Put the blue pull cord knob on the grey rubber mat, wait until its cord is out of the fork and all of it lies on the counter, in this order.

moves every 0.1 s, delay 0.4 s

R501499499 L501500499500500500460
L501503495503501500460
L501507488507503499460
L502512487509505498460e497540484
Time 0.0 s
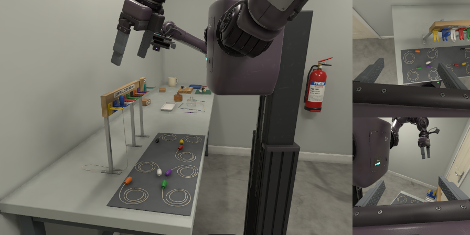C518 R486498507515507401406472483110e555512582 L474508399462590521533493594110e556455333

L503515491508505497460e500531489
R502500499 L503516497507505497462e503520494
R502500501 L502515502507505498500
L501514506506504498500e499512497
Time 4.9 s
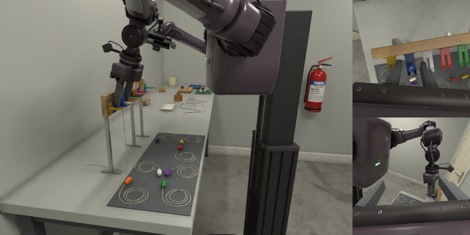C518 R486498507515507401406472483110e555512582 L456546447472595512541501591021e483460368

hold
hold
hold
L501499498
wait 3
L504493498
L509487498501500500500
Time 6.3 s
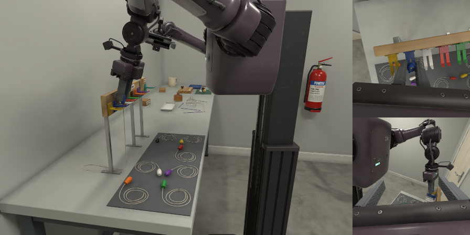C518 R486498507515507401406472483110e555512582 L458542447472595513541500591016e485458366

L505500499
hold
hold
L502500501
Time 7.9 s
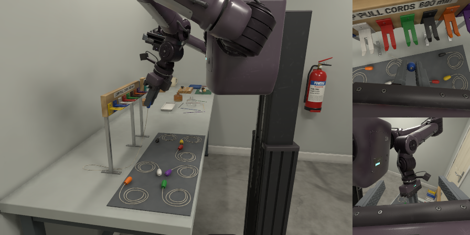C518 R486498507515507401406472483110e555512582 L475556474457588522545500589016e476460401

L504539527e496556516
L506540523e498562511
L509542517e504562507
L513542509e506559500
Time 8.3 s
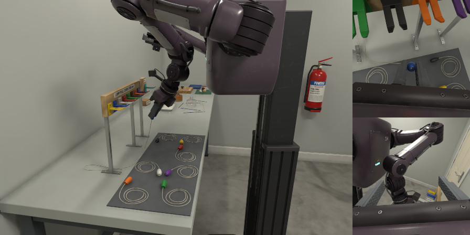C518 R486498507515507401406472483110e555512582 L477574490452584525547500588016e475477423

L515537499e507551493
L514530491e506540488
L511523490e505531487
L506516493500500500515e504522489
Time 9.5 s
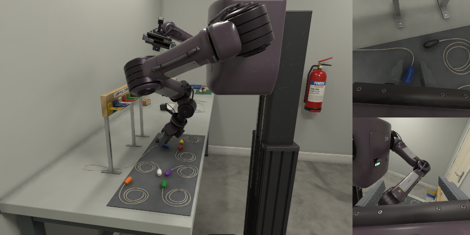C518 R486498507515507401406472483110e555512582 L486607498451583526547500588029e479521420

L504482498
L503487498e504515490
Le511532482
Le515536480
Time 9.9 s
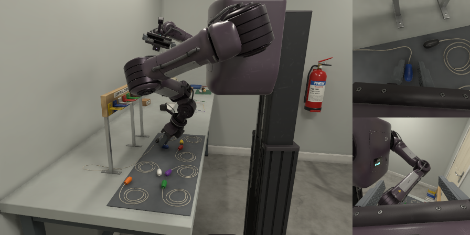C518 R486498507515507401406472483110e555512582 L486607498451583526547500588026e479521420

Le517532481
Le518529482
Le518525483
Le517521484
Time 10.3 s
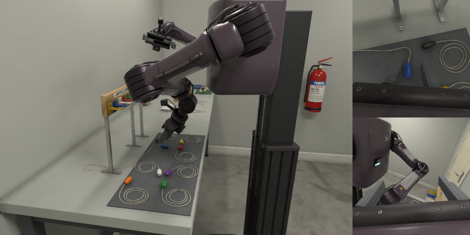C518 R486498507515507401406472483110e555512582 L487602498452584526547500588040e483531413

Le515517486
Le514514487
Le512511487
L501499499500500500500e511509489
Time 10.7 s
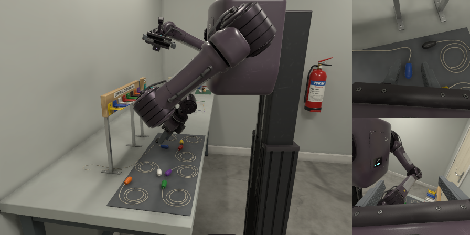C518 R486498507515507401406472483110e555512582 L487602497452584526547500588040e489541407

Le510508491
L501500499e508507491
Le507506491
L503491498500500499540
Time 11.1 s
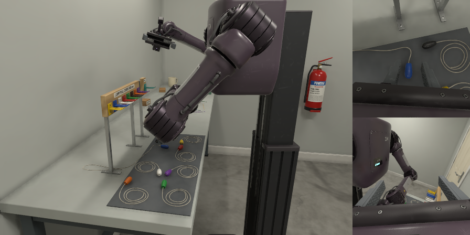C518 R486498507515507401406472483110e555512582 L487602497452584526547500588040e496548400

L509476496499500497540
L513467494497500495540
L515465492497500494540
L513469492497500495540e543517512
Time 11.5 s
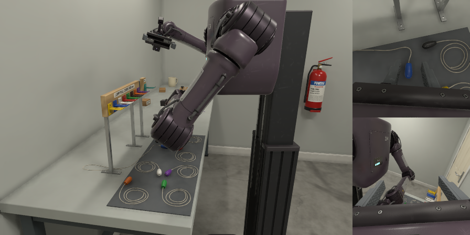C518 R486498507515507401406472483110e555512582 L487602497452584525547500588040e501552396

L510475493497500497540e529509511
L507484495e517504510
Le506501505
L501498499500499500500
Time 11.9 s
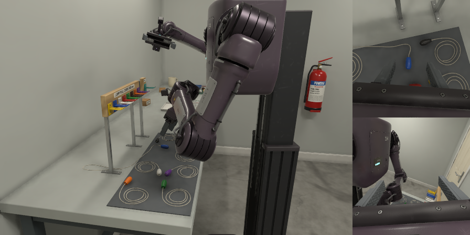C518 R486498507515507401406472483110e555512582 L492590495459588523547499588070e519562398

hold
hold
hold
hold
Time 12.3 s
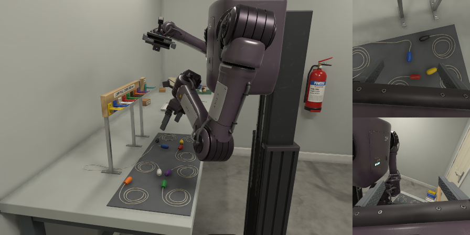C518 R486498507515507401406472483110e555512582 L494582493461590520547500588110e528564402

hold
hold
hold
hold
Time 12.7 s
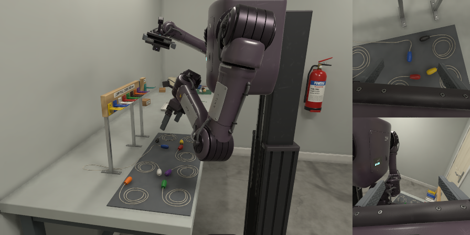C518 R486498507515507401406472483110e555512582 L494582493461590520547500588110e528564402

hold
hold
hold
hold
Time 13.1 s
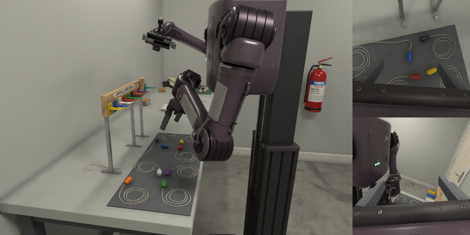C518 R486498507515507401406472483110e555512582 L494582493461590520547500588110e528564402

done
